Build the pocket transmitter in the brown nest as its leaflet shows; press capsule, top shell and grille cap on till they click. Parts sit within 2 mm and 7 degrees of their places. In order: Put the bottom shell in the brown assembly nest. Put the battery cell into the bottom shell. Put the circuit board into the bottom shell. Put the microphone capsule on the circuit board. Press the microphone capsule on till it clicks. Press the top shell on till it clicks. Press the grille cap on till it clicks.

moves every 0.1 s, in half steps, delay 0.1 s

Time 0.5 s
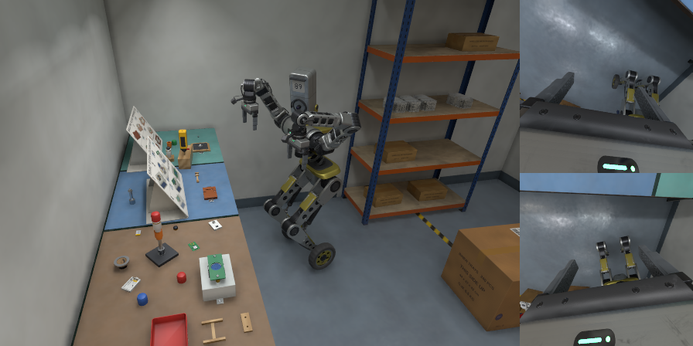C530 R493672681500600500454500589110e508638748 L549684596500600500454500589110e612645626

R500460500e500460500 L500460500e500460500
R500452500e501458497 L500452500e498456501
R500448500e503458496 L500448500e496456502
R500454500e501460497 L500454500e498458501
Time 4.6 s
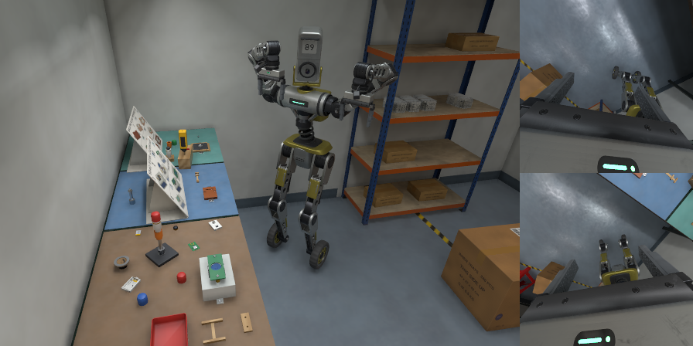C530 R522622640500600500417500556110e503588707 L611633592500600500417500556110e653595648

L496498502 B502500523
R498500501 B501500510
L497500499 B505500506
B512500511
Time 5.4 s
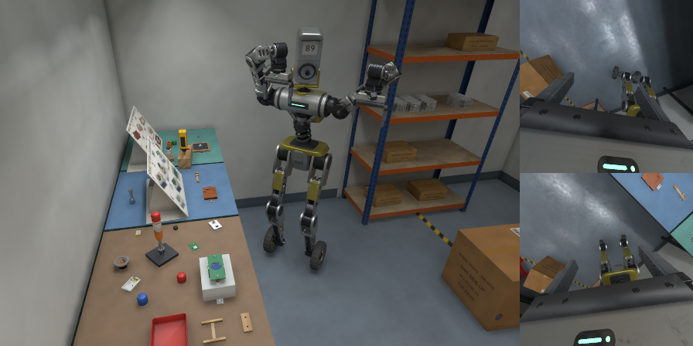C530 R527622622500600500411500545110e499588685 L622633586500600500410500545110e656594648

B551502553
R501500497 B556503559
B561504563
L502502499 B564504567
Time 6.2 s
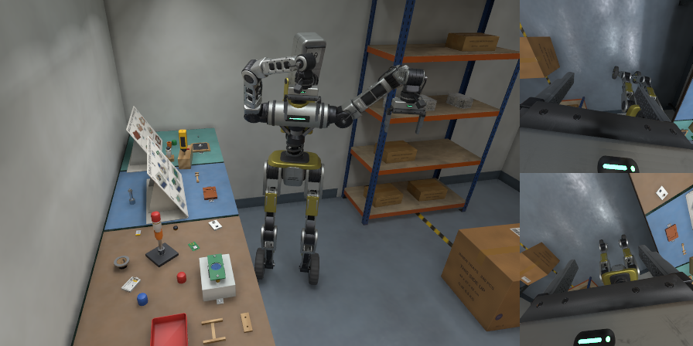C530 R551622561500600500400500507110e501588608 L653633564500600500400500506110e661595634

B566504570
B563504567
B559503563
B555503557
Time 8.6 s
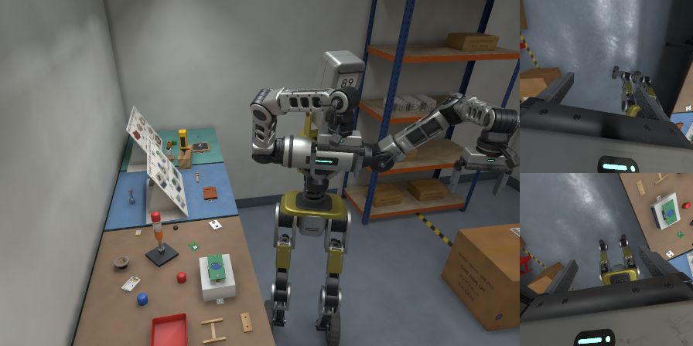C530 R550622452500600500402500518110e506588505 L652633444500600500402500518110e667594512

L497500499 B560496425
B557497428
B554497432
B549497438
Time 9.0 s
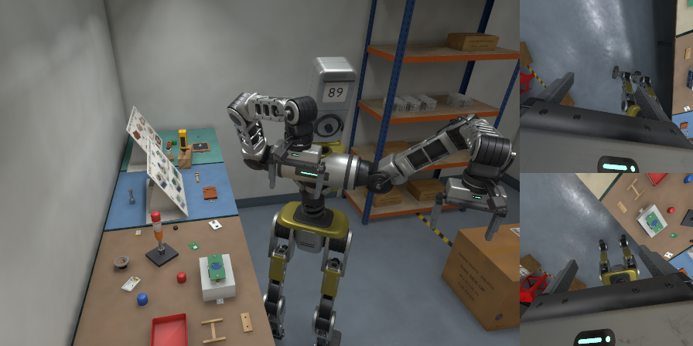C530 R521622433500600500408500540110e490588495 L618633402500600500408500539110e649594466

L499498503 B544497445
L502498504 B537498453
B530499462
B522500472
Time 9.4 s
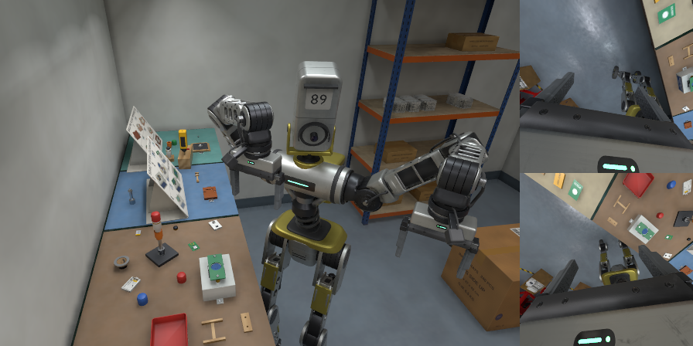C530 R499622425500600500415500553110e478588491 L591633380500600500415500553110e630594438

R504500500 L504500503 B515500482
B507500492
L504498503
hold
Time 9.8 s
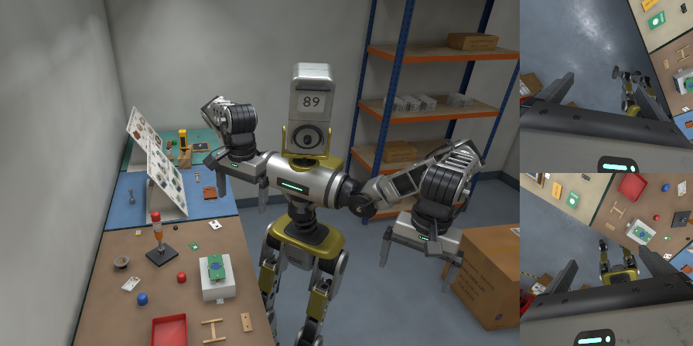C530 R495622423500600500417500556110e475588489 L584633375500600500417500555110e626594432

L503500501
hold
hold
hold
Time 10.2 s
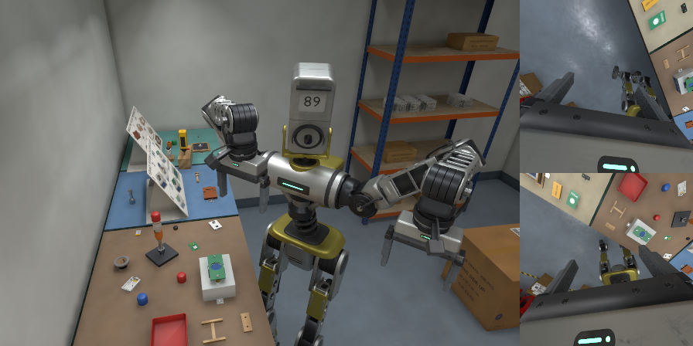C530 R495622423500600500417500556110e475588489 L585633376500600500417500555110e626594432

R493510508500506500460e483502506
R485522514500512500460e464504513
R471538523500520500460
R462552532500530500500
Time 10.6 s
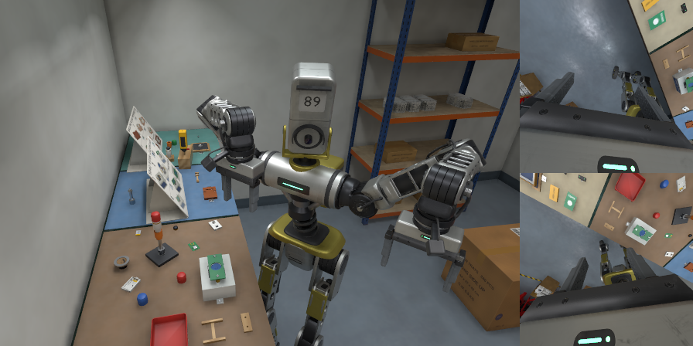C530 R491627426500600500422500563058e469588493 L585633376500600500417500555110e626594432

R450562539500538500500
R443568543500542500500e433516545
R439570540500542500500e437520544
R437572535500544500500e441524539
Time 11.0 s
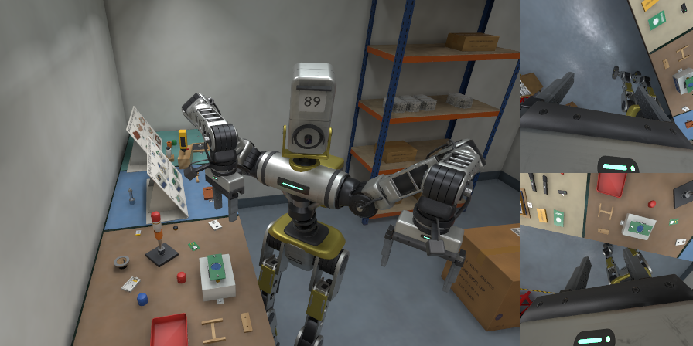C530 R479642435500600500445500583058e455591503 L585633376500600500417500555110e626595432

R436572533500546500500e441530535
R433572532500546500500e450528535
R432572530500546500500e452532534
R434570529500546500500e450540530
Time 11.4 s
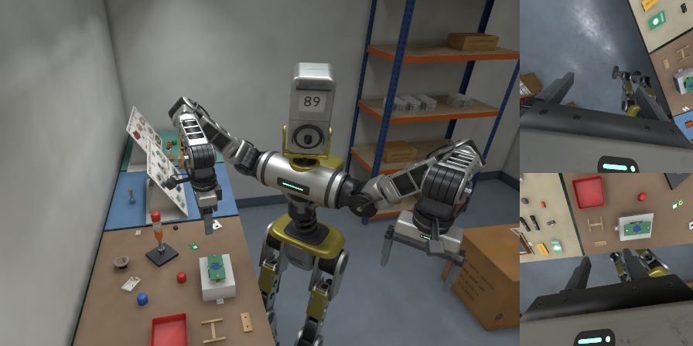C530 R465658442500600500477500597058e443597511 L585633376500600500417500555110e626594432

R433572527500548500500e450546530
R433572527500548500500e453552531
R434572529500548500500e455558530
R434572529500550500500e456562532
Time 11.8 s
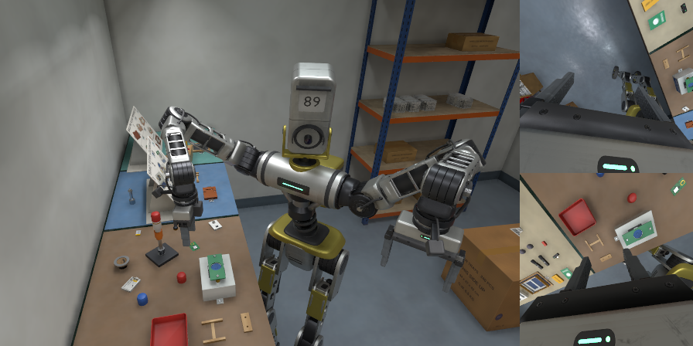C530 R450674448500600500514500599058e433609518 L585633376500600500417500555110e626595432

R433572527500552500500e462562532
R433572527500552500500e466564532
R433572527500552500500e473558533
R433572527501552502500e479556530
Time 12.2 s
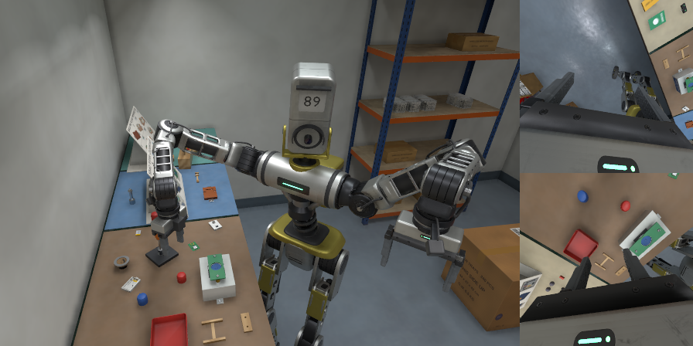C530 R436690455501600500552500586058e425622525 L585633376500600500417500555110e626594432

R433574527501552502500
R433572527500554500500e487548524
R432572526500556500500e489548523
R433574527500556500500
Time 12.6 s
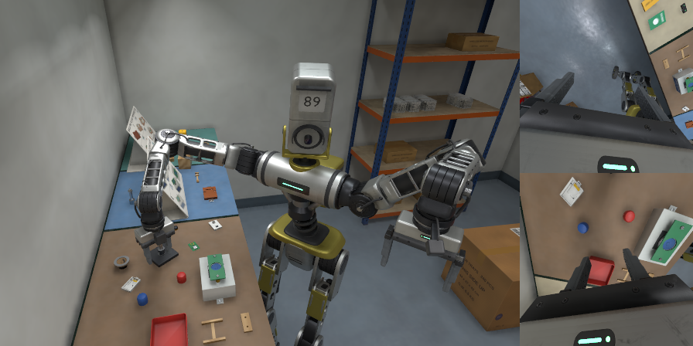C530 R421706461501600500582499557058e422634531 L585633376500600500417500555110e626594432

R435572527498556501500
R435572527499556503500
R434572525501556502500e496536502
R436570524500554500500
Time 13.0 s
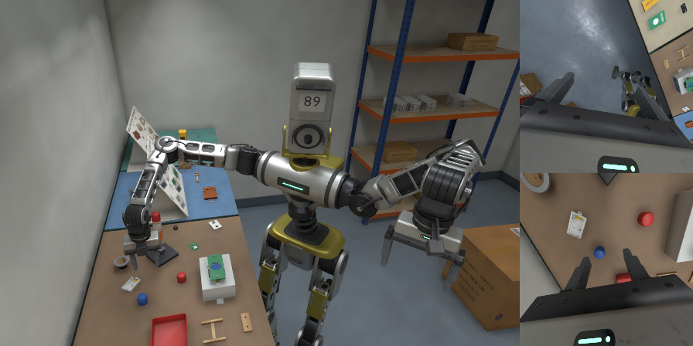C530 R406722467500600500599500517058e421641532 L585633376500600500417500555110e626594432

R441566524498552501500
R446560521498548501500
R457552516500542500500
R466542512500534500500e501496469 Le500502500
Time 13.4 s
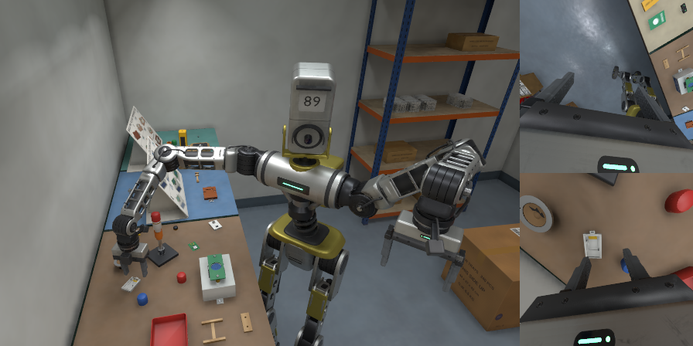C530 R394736472501600500598499480058e421648530 L585633376500600500417500555110e626594432

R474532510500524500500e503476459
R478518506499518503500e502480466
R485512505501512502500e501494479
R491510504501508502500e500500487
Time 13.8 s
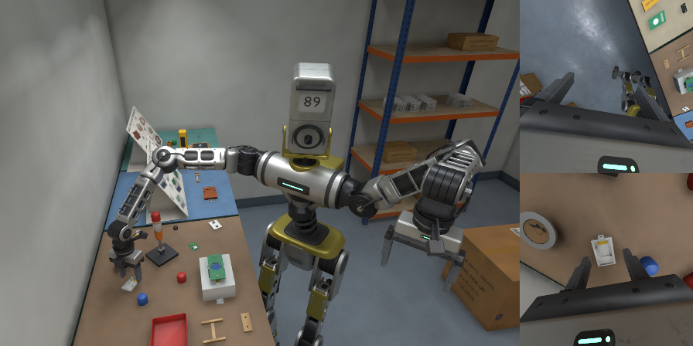C530 R390741473500600500594500466058e421644523 L585633376500600500417500555110e626594432

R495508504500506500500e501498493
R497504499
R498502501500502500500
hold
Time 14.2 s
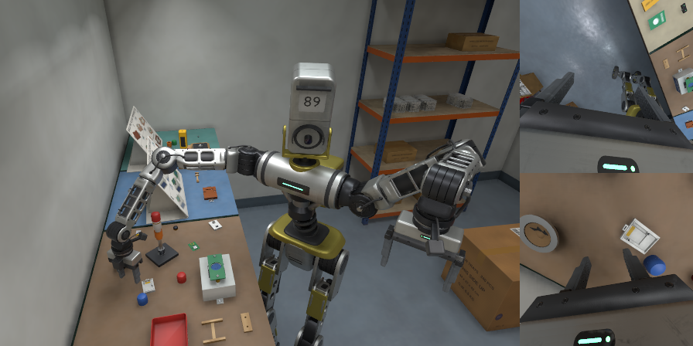C530 R389742474500600500593500463058e421644522 L585633376500600500417500555110e626595432

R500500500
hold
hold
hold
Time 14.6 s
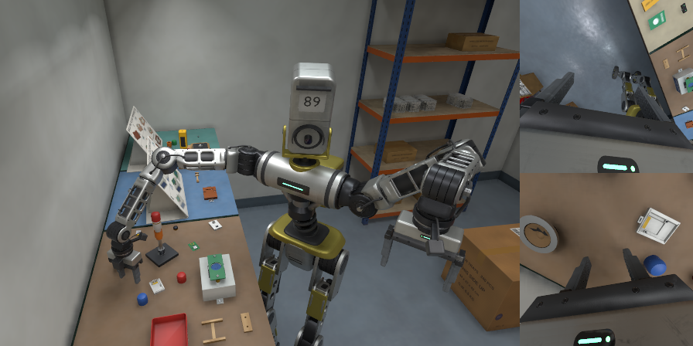C530 R389742474500600500593500462058e421644522 L585633376500600500417500555110e626595432

R505490496500494500500
R508480489500486500500
R514464478500478500500e499496512
R519452466500470500500e500500518
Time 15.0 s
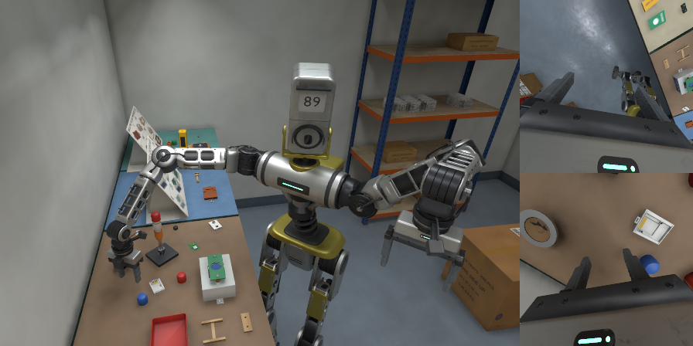C530 R391738471500600500596500472058e421643523 L585633376500600500417500555110e626595432

R526442457500462500500e500498509
R532434447500454500500e500496496
R536434441500452500500e502490481
R540440435500452500500
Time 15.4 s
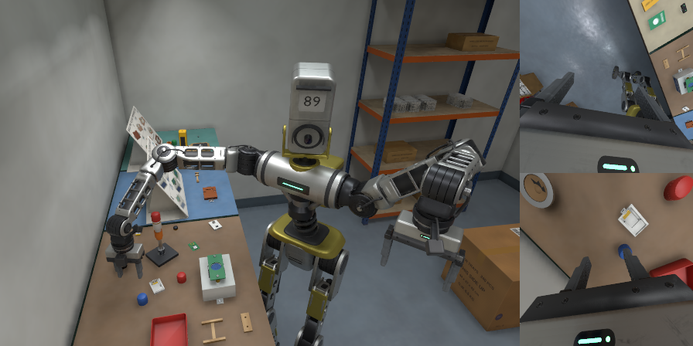C530 R397724460500600500600500504058e421642522 L585633376500600500417500555110e626595432

R542444429500452500500
R544450426500452500500
R544458426500452500500
R545464427500452500500
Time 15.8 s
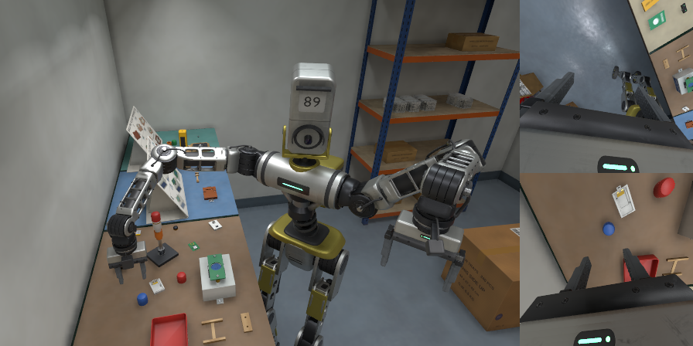C530 R407713444499600500591501541058e423639511 L585633376500600500417500555110e626595432

R545470432500456500500e520486444
R540474441500462500500
R533478453500470500500
R527482463499476498500
